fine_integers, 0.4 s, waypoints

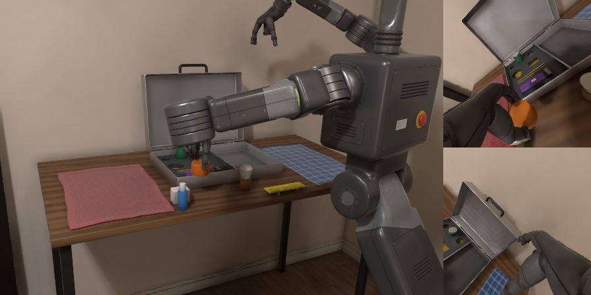R 585 -150 489, 0 0 -100, 100 0 0, 96, tips 15 -12 123, 23 106 124, 6 106 125, -10 40 66, -22 39 60. L 424 273 121, 1 0 -100, -98 18 -1, 50, tips 15 -14 124, 24 -80 125, 6 -78 125, -9 -41 57, -22 -42 52. Base. Camera -552 1003 560, 73 -61 -30, -63 -77 4
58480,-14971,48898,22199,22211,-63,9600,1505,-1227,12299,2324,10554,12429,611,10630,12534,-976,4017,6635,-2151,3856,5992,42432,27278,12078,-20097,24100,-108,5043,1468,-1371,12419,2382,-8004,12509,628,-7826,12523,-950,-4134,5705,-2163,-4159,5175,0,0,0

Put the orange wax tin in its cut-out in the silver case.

58639,-15005,48808,22203,22216,-51,9600,1492,-1201,12307,2262,10562,12425,543,10631,12533,-978,4024,6618,-2133,3856,5986,51970,24946,12580,-21205,23133,1,3544,1525,-2887,12217,2293,-7169,12418,629,-6991,12341,-1051,-4220,5645,-2139,-4180,5147,6,1,1
